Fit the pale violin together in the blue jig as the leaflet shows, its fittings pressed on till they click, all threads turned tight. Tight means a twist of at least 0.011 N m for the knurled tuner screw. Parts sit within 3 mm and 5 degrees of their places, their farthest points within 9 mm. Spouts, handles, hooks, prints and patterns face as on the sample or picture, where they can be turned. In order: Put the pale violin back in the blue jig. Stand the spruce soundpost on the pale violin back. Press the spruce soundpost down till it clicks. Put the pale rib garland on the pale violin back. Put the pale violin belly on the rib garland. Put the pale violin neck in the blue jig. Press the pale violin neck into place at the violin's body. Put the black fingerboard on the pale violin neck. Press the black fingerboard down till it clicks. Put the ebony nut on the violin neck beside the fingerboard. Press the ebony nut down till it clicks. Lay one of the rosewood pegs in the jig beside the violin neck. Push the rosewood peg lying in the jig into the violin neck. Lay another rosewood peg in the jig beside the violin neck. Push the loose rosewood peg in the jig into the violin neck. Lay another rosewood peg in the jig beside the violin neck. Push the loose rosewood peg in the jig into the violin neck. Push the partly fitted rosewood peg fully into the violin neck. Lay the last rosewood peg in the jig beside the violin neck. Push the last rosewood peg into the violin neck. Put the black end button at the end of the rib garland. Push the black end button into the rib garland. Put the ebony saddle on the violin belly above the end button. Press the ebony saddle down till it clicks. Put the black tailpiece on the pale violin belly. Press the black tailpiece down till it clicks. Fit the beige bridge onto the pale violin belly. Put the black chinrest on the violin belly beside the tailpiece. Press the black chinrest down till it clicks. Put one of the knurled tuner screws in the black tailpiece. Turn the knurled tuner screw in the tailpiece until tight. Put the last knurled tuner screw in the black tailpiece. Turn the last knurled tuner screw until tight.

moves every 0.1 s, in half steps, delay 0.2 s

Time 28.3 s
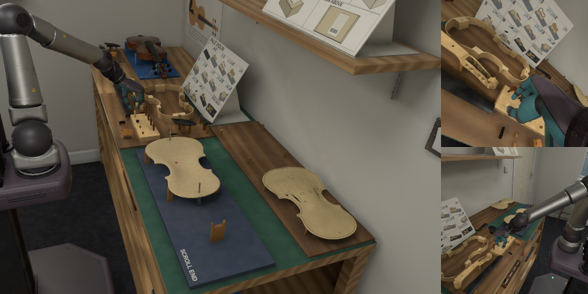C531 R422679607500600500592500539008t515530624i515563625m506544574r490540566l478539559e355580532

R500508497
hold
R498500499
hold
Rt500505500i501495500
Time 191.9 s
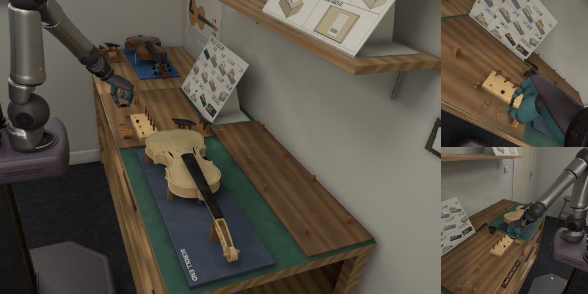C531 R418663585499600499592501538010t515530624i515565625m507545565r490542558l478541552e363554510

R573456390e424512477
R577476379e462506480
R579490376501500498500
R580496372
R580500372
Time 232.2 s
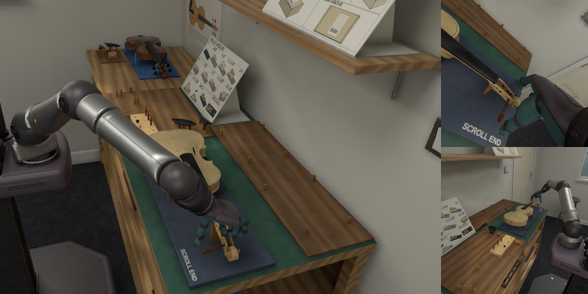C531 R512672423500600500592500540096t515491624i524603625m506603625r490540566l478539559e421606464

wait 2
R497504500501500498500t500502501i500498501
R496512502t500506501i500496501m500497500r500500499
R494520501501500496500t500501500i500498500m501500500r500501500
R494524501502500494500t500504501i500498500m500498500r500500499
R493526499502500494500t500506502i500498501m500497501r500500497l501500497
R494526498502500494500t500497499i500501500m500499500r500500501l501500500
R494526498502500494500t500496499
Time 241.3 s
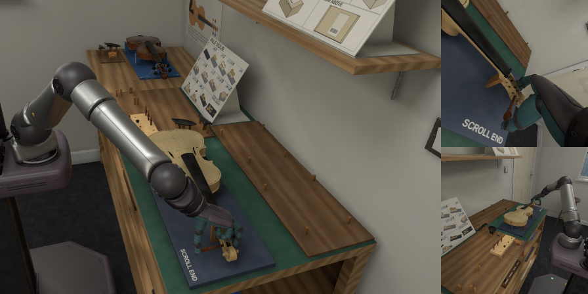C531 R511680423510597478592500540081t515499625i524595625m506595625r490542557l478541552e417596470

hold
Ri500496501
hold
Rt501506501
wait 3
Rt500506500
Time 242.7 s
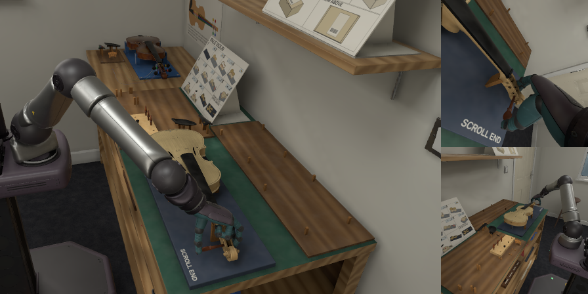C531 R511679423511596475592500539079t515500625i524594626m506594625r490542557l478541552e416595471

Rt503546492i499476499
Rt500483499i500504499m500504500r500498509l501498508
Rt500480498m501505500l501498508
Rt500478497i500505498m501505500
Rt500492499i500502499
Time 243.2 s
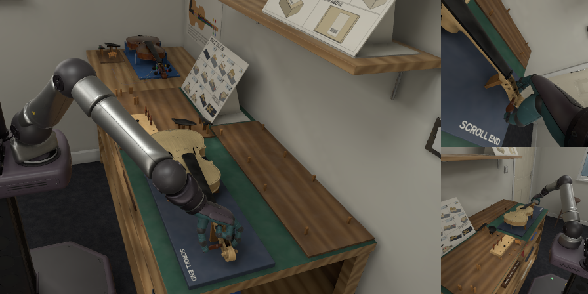C531 R511679423511596475592500539069t515507625i524591626m506591625r490540564l479539558e416595471

Rt500501500m500499500
Rt500505501i500499501m500499500
hold
R499498502t500504500i500496500m500497500
R502498504t500509501i500494500m500496500r500500499l500500499
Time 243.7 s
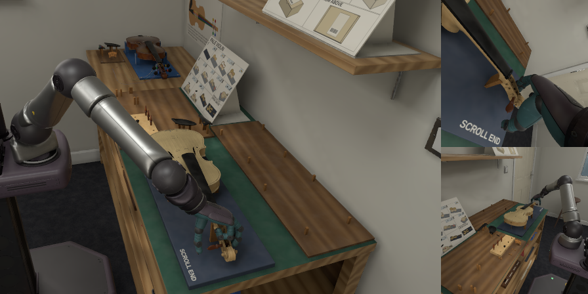C531 R511679423511596475592500539076t515501624i524592625m507592625r490540566l479539560e416595471

R505498504t500504500i500497500r500499500l500499500
R506498505t500511500i500494501m500495500r500500499l500500499
R505498504t501524497i499487500m499488498r500500497l500500498
R503498505t502537492i499480498m499481496l501500497
R503496505t500496500i500499500m500499501r500500502l500500501
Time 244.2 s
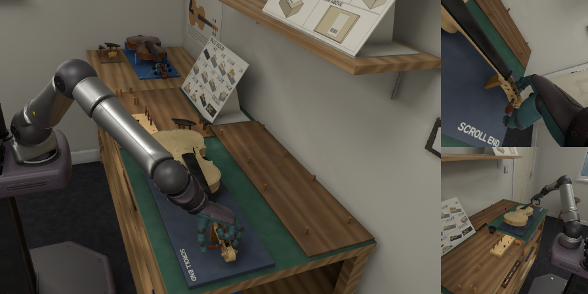C531 R512680424511596475592500539058t515513624i524585626m506585625r490540564l478539558e417596472

Ri500499500r500500502l500500502
Rt500495500r500500502l500500502
R499498502r500500501
R499498502t500502500i500498500m500498500
Rt500509500i500497500m500496499r500501500
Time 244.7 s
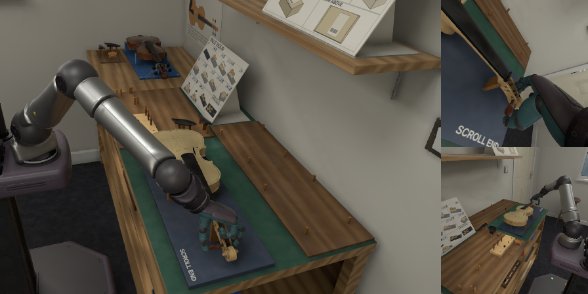C531 R513679424511596475592500539061t515508624i524584626m506584626r490540566l479539559e418596472

R499498502t501522497i499491499m500490497r500500497l500501498
Rt502534493i499484498m500484496r500500497l501500497
Rt502530494i499485498m500485496r500500497l501501497
Rt501520497i499490499m499490498r500500497l501501498
Rt501512499i500495500m499494499r500500497l501500498
Rt500510500i500497500m500496500r500500497l500500498
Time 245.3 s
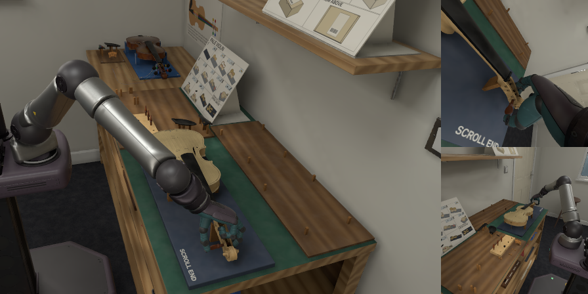C531 R513680424511596475592500539057t515511624i523583625m506583625r490540562l479540556e418596472

Rt500502500i500498500m500499500r500500503l500500502
Rm500498500l500499503
Rt500503500i500497500r500500503
Rt500504500m500497500r500500502l500500502
Rt500505500i500496500m500497500r500500502l500500502
Rt500506500m500497500
Rt500507500m500497500
Ri500496500
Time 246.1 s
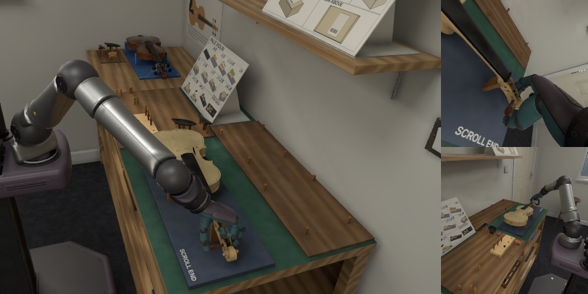C531 R514680424511596475592500539058t515509624i524582626m506583626r490540566l479539559e418596472

Rt500508500m500496500
Rt500499500i500505500m500505500
Rt500498500i500506500m500507499
Rt500498500i500507500m500507499
Rt500497500i500503500m500503500
Rt500497500
Rt500497500
R499490502
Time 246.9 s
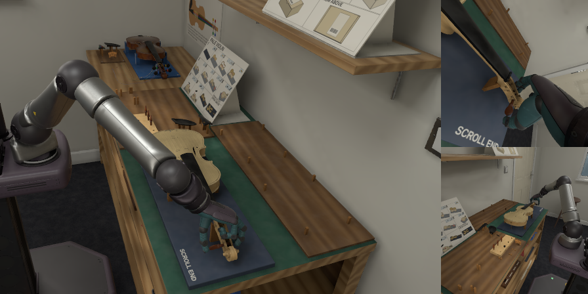C531 R514680424511596475592500539069t515506625i524589626m506590625r490540566l479539559e418596472

R499478502
R497462500501502498500
R496448499504508498500
R494446498511516496500t500510500i500490500m500489500
R493462497518526494500t500511500i500489500m500488500
R489478494523534493500t500511500i500489500m500488500
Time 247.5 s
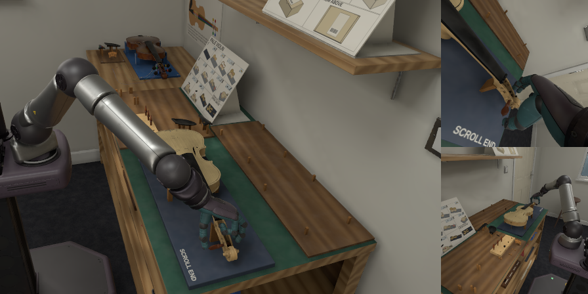C531 R514674424511596476593499537069t515505625i524589626m506589626r490540566l479539559e417594474

R488490493528540491500t500510500i500488500m500488500
R488494493529542490500t500509500i500487500m500487500e484488497
R488498493529542490500t500509500i500491500m500492500e484488497
R485498493529542490500t500509500i500494500m500494500e483488499
R487498494528542491500t501510498i499493499m500494498e486488504
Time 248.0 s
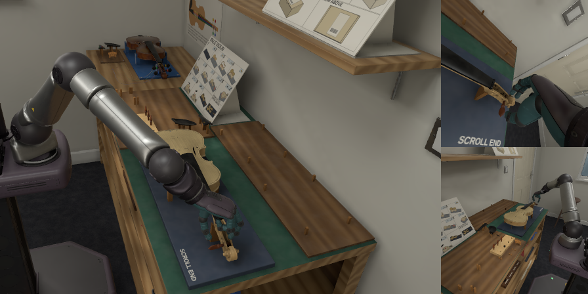C531 R512671423512599490599489513031t515522625i524568626m506568626r490540566l479539559e414592474

R487498494528542491500t500503500i500498500m500498500
R487498494528542491500t501510497i499494498m500495498r500500499l500500499
R487498494529542490500t499499501i500502500m500502501r500500501l500500501
R487498494527542489500r500500501l500500501
R487498494527542489500m500503501
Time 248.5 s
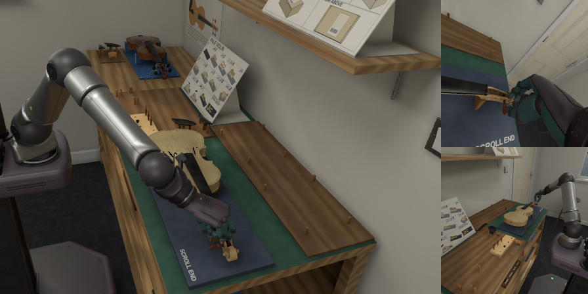C531 R510671423517598505597484481012t516534623i523560625m506561624r490540565l479539559e412590475

R485500493528542491500t500498500
R487500494528542491500
R487500494529542490500
R487498494529542490500
R485498493529542490500e491490511
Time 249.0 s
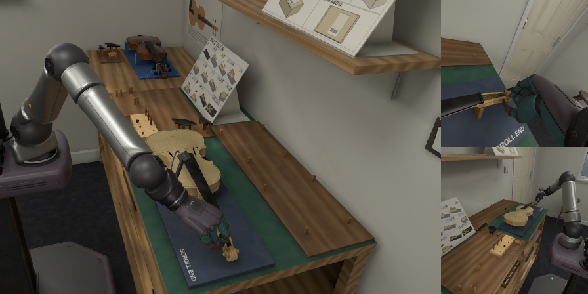C531 R508671422527595517586484451019t515530624i523564625m506564625r490540566l478539560e411587477

R485500496528542491500e493490512
R485500496528542491500
R485500496528542491500
R485500496529542490500
R485500496529544490500
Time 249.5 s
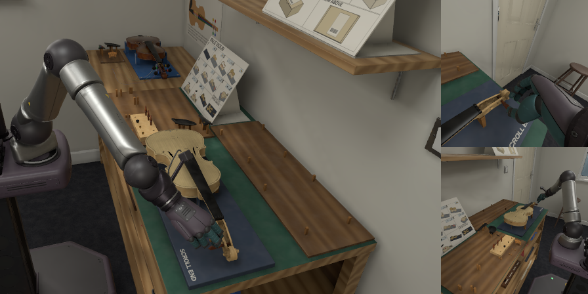C531 R506671421540588525567491426019t515529624i523564625m506564625r490540566l478539560e410586480

R485500496529544490500
R488506498526540490500
R492518501522536492500
R499530504518528494500
R506538505511518496500e525516504
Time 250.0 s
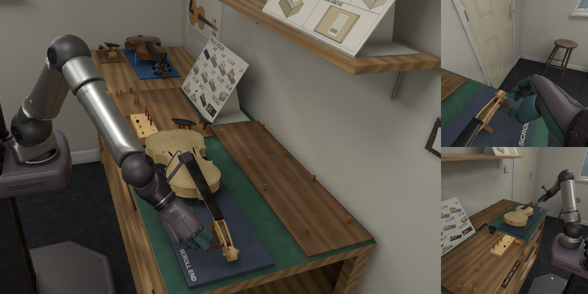C531 R505671420554579528542503409019t515529624i523564625m506564625r490540566l478539560e411585484

R514540508
R515536510
R514524508
R508514506
hold
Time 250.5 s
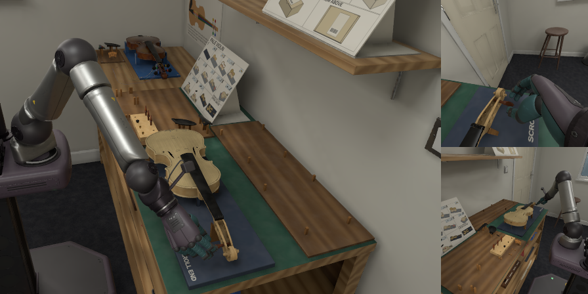C531 R507678421558576527533508406019t515529624i523564625m506564625r490540566l478539560e415588484

hold
hold
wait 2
R497500500508504499500t500504500i500496500m500496500
R497502500516506500500t500505499i500498500m500497499r500500499l500500499
R499504502516506500500t500504500i500496500m500495500
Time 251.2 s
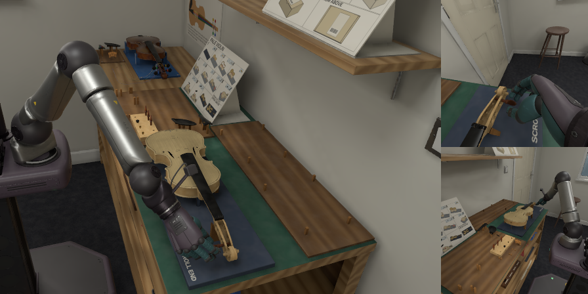C531 R508680422558576527533508406019t515530624i523564625m506564625r490540566l478539560e416588484

Rt500504500i500495500m500495500
hold
Rt500504500i500495500m500495500r500500501
R497498500t500504500m500495500
Rt500504500i500500499m500495500
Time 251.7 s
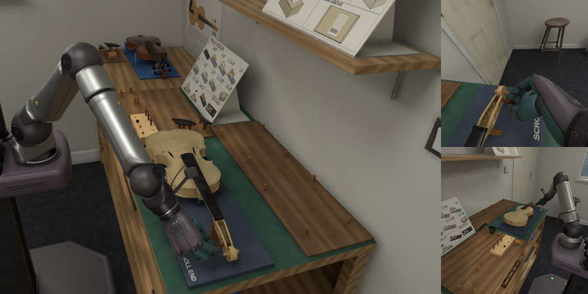C531 R508680422559574531530515406007t515536624i524558626m506557625r490540565l478539559e417589485

Rt501506498i499496498m500497498r500500499
Rt501514494i498492497m499494496r500500497l501501498
Rt502521491i498488496m499490494
R497498500498500499500r500500497l501501497
R499496502491500495500t502520492i498488496r500500497
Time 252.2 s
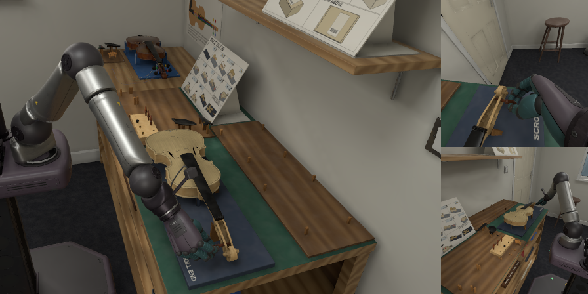C531 R508680422559574531530516406001t515539624i523556625m506554625r490540564l479540558e418589485

R497496503482500491500r500500497l500500498
R498496506479500491500i497489496r500500497l500500498e465486467
R495500506479500494500
R495502506481500495500t503521491r500501497l500501498
R495502506479500494500
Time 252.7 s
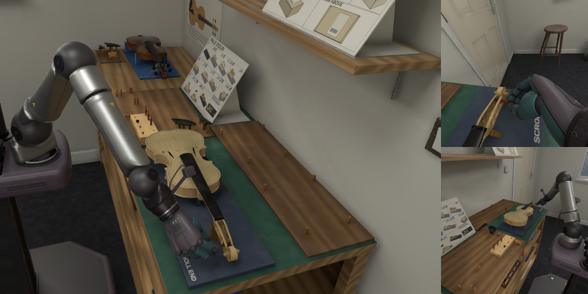C531 R508680422563574525530506405001t515539624i524555626m507553625r490540560l479540554e413588481

R496500505476500491500
R497496503478502492500i498488495r499501498l500501498
R499494502
R499494502491500495500
Rt501520492r500502499
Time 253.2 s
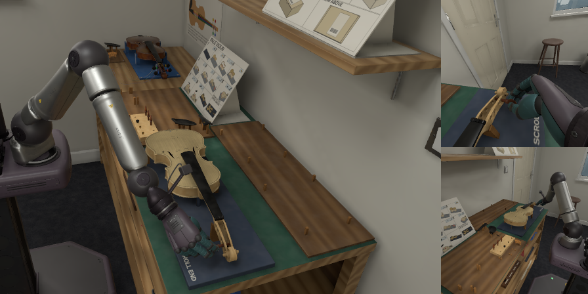C531 R508681422566574515530492405000t516539624i524556626m507553625r490541557l478542552e422590494

hold
hold
hold
hold
R497500503493500497500t502524489i497486494m498489494
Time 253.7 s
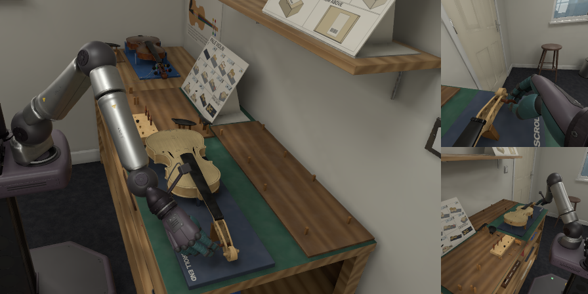C531 R508680422567573513530489405000t516539624i524556626m507553625r490543556l478542551e423591496

R497500503484500495500t503525488m498488493
R496500505478502492500
R496498505475502490500i495485494
R497496503481500492500t501524489i495484493m501490495
Rt500518492i496487495m501493496
Rt500506498i500495499m500497499
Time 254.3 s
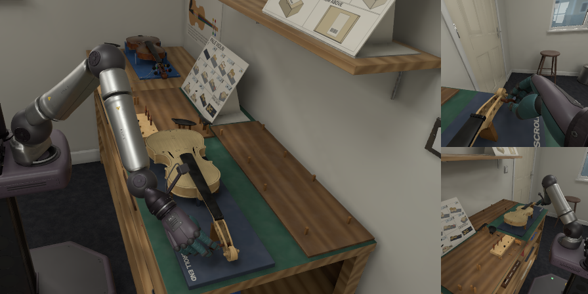C531 R508681422570571504529478407000t517540623i524557626m505552624r490543556l478542551e430597506

Rt500499500i501501500m498500500
Rt500497500i501503500m499503500
Rt500496500i500505500m499505500
Rt499492500i500507499m500510500r500498504l501498502
Rt498494500i499505499m501508500r500499504l500499503
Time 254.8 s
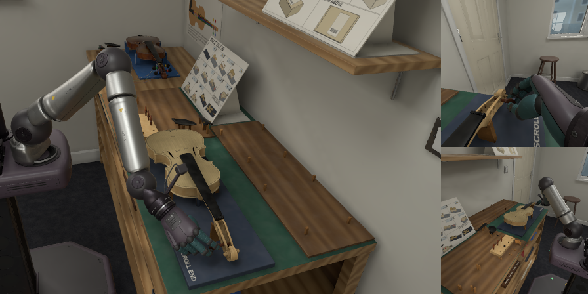C531 R508680422571571502529474408005t517537624i526559626m505555625r490543556l478542551e431598507

Ri498502499r500498507l500498506
Rt499499501r500500504l500499504
Rm501500501r500500503
Rr500500502l500500502
Rr500500502
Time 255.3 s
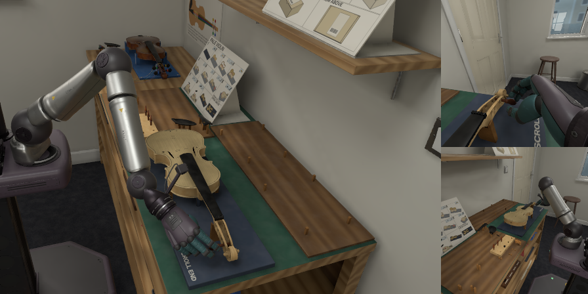C531 R508680422571571502529474408018t515530624i524564625m505563625r490541563l478540557e431598507

Rr500500502
Rl501500501
Rr500499501
Rr500499501
Rl500500501
Rt500499500m500501500
R490490500
R480478502
R467460515496498502500
R461442530492496504500
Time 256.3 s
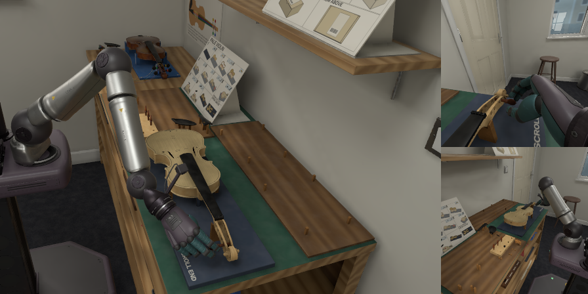C531 R507680422571571502529474408019t515530625i524564625m506564626r490540566l478539560e430597507

R460422555487490507500
R460412578481486511500
R459410595477484512500
R458416607473482514500e401438582
R456430616472480516500e400450589
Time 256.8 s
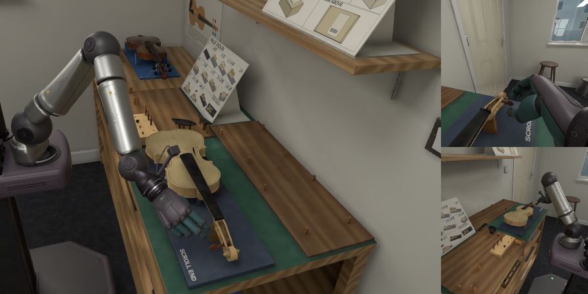C531 R500667431568574500535468412020t515530625i524564625m506564626r490540566l478539560e417584516

R455446623469478516500
R453466629469476516500
R452482633468476518500
R449492636468476518500e412502606
R451498638468476518500e410514612
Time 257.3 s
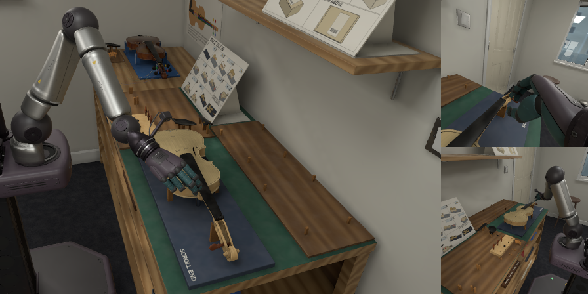C531 R492655455560580493550456426020t515530625i524564625m506564626r490540566l478539560e398577535

R450498639468476518500e406524614
R451500638468476518500e397532609
R451498638467474519500e387538602
R451500638467474519500e378544592
R451498638467476519500e372546576
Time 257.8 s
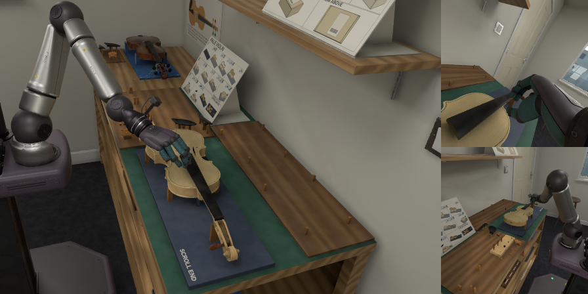C531 R482655482551584483567449446020t515530625i524564625m506564626r490540566l478539560e379582557

R451500638468476518500e367544560
R451500638466476516500
R451500638466476516500
R449500636468476518500
R451500635467476519500
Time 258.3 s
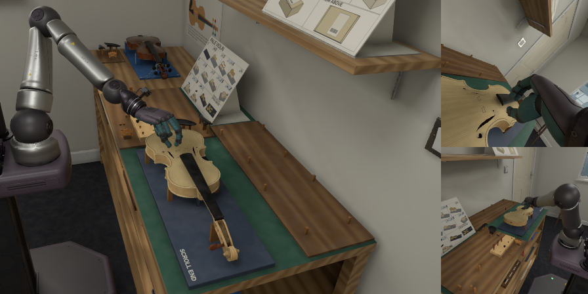C531 R472655509544585471581449471020t515530625i524564625m506564626r490540566l478539560e353591570

R451500635467476519500
R451502635467476519500
R449502636467476519500
R449502636468476518500
R449502636468476518500
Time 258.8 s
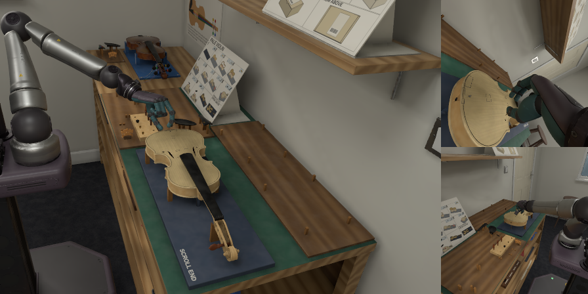C531 R462655536539582458590456496020t515530625i524564625m506564626r490540566l478539560e333595566

R449502636467476519500
R449506636467476519500
R451512635467476519500
R450526632469476519500
R451540628469478519500
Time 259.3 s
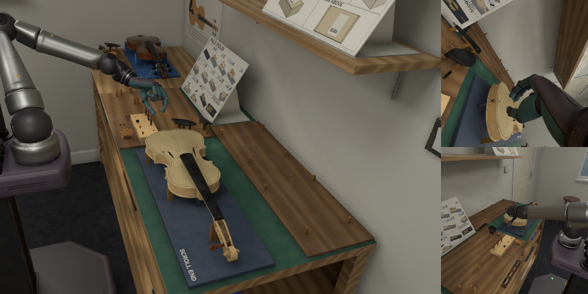C531 R452656563537575446593469520020t515530625i524564625m506564626r490540566l478539560e327594562

R453560619471478517500
R456574609475480516500
R462580592479484514500
R470578576483486512500
R478562556485490509500
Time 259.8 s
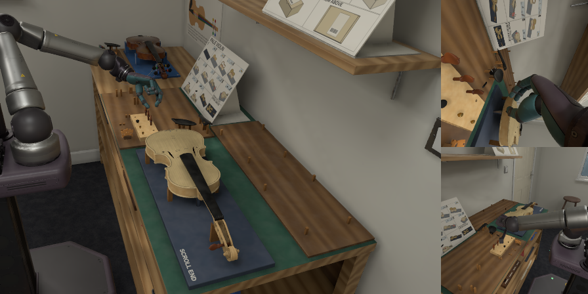C531 R443666588537568436591486539020t515530625i524564625m506564626r490540566l478539560e328599568

R484546539491492505500
R489526520
R495512509499498502500
hold
hold
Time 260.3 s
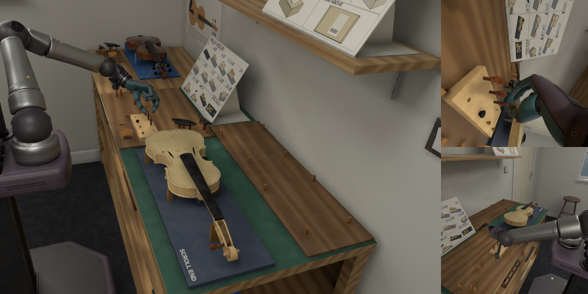C531 R439676597538564433589494545020t515530625i524564625m506564626r490540566l478539560e330603573

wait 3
R501498496
R501498493
hold
hold
R500500497
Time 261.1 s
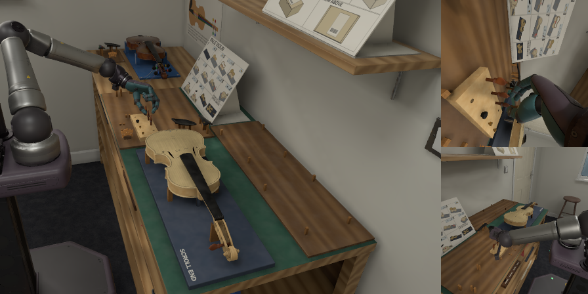C531 R439676597538564433589494545020t515530625i524564625m506564626r490540566l478539560e330603573

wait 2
R502504494
R504508488
R508516481
R509520476
R510520478
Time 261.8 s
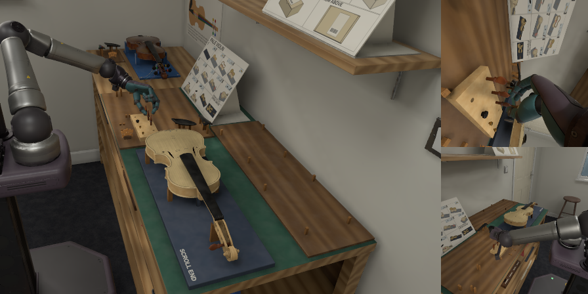C531 R440677597538564433589494545020t515530625i524564625m506564626r490540566l478539560e330604573

R508516481
hold
hold
R501500496
hold
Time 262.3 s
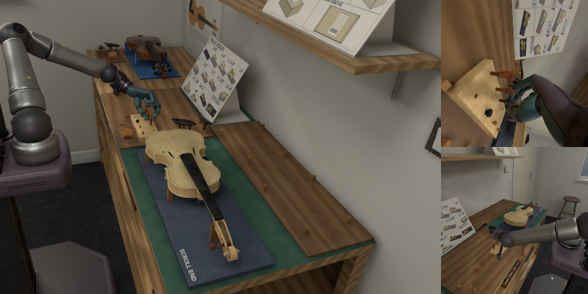C531 R441681593538564433589494545020t515530625i524564625m506564626r490540566l478539560e330605574

Rt500506500i500496501m500494500
hold
Rt500506500i500495500m500494500
Rt500506499i500493499m500494499
Rt500505500i500493500m500494500
Rt500505500m500494500
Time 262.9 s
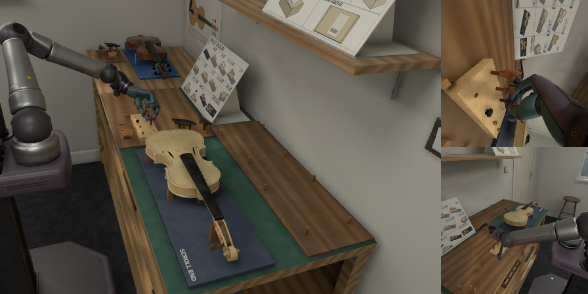C531 R441681593538564433589494545007t515536625i524559626m506558626r490540566l478539560e330605574

Rt500504499i499498499m500498499
Rt501512495i498495497m500496496r500500498l500500498
Rt502519492i498492496m499493495r500500497l501500497
Rt502520491i498491496m499492495r500500497
Rt502519492i498489496m499491495r500500497l501501497
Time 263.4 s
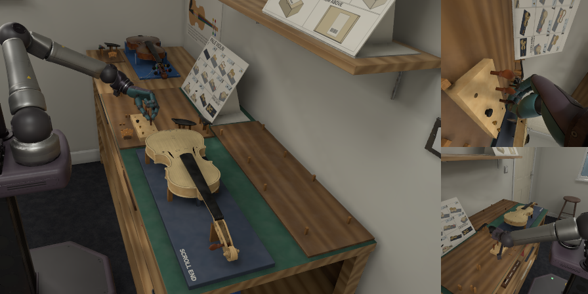C531 R441681593538564433589494545002t515538624i523556626m507554625r490540565l478539559e330605574

Rr500500497
Rt502518493r500500497l500500498
Rr500500497l500500498
hold
Rm499491496r500501497l500501498
hold
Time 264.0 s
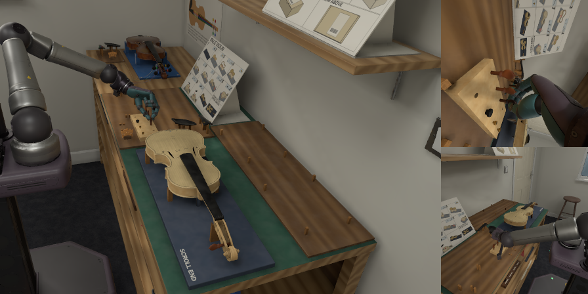C531 R441681593538564433589494545001t515539624i524556626m506554625r490540559l479540554e330605574

R500492497
R500480497r499501499l500501498
R501460493502502501500
R505440484504504498500
R512422463510508498500r500502499
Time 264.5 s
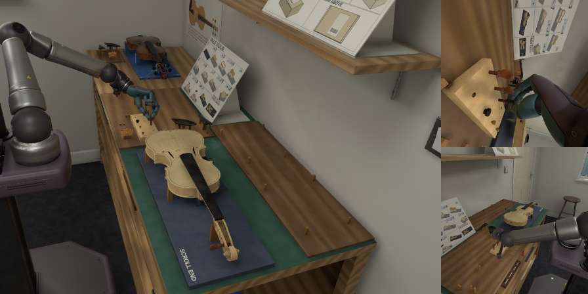C531 R441678593538564433589494545001t515539624i524556626m505554625r490541557l478542551e330603573

R523412436516512493500
R530406411523516490500
R534406397527520489500
R537412386530524488500
R541424376531526487500
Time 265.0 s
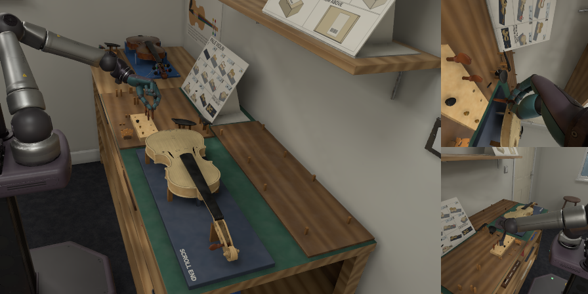C531 R446662581535570438592485536001t515539624i524556626m505554625r490543556l478542551e330594563

R544440369534526486500
R545458361535528485500e497492485
R546474357538528484500e504498501
R547486356538530484500e515498510
R548494354538530484500e532490511
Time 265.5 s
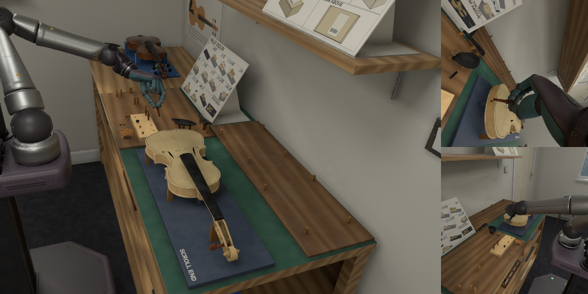C531 R454651556532580450595471514001t515539624i524556626m505554625r490543556l478542551e329588557

R549498352538530484500e548484508
R547500353538530482500e560478505
R547502353538530482500e571472498
R545502354538528482500e583466490
R545502354538528484500e592462479
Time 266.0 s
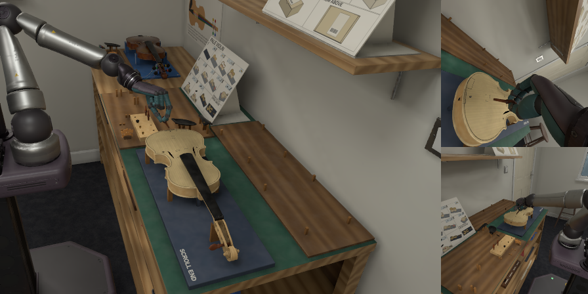C531 R464650528533588466591461485001t515539624i524556626m505554625r490543556l478542551e339584557

R547502353538530484500e598458464
R547500353538530484500e602456446
R547500353539530483500
R547502353539530483500
R542502362535528485500
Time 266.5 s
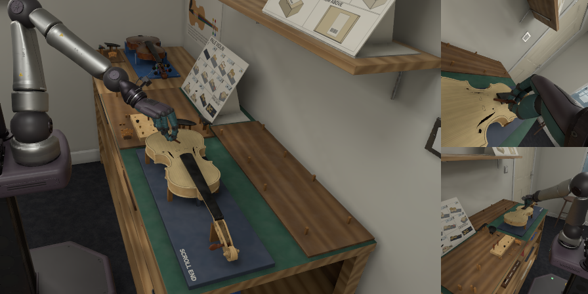C531 R474651500537591483581460457001t515539624i524556626m505554625r490543556l478542551e359576549

R537500378530524485500
R530500393526522487500
R527498406524520489500
R524498416520516491500
R520498427519514492500
